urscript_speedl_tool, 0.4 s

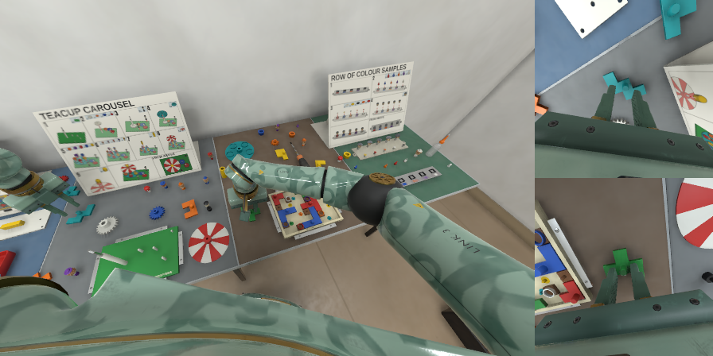R -58 557 280, 1 100 0, -97 1 -25, 22. L -657 531 272, 0 100 -2, 42 2 91, 28. Base. Camera 583, 0 80 60, 100 0 0

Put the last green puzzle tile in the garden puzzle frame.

speedl(in_tool([0.000, -0.001, 0.005, 0.00, 0.00, 0.00]), a=5) # right
rq_move(255) # right
speedl(in_tool([0.000, 0.000, 0.000, 0.00, 0.00, 0.00]), a=5) # left
rq_move(190) # left
set_base([0.000, 0.000, 0.000])
